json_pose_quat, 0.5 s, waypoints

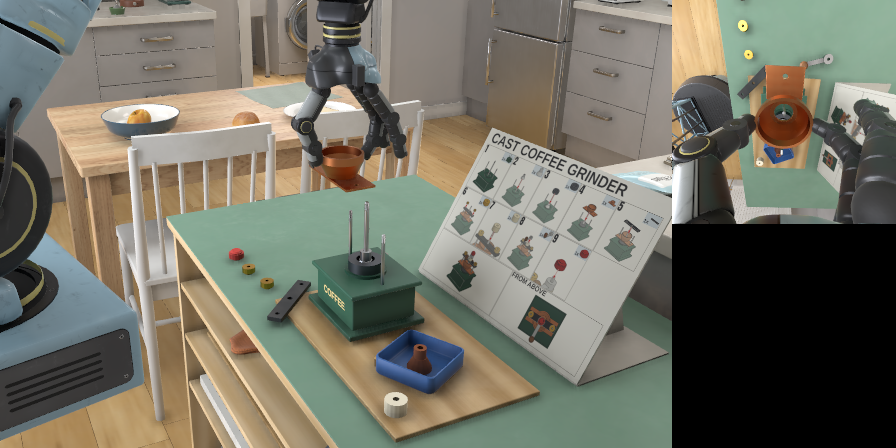R 705 239 1057, 1 0 -100, 98 -22 1, 69, tips 0 -48 175, 30 96 175, 0 45 178, -30 95 176. Camera -69 -703 1445, 58 71 -39, 78 -63 0
{"arm": {"position": [0.705, 0.239, 1.057], "rotation": [0.002, 0.781, 0.625, 0.002], "gripper": 0.069, "thumb": [0.000, -0.048, 0.175], "index": [0.030, 0.096, 0.175], "middle": [0.000, 0.045, 0.178], "ring": [-0.030, 0.095, 0.176]}}

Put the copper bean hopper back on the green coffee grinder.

{"arm": {"position": [0.691, 0.156, 1.060], "rotation": [0.002, 0.784, 0.621, 0.001], "gripper": 0.054, "thumb": [0.000, -0.022, 0.170], "index": [0.030, 0.095, 0.176], "middle": [0.000, 0.006, 0.168], "ring": [-0.030, 0.094, 0.176]}}
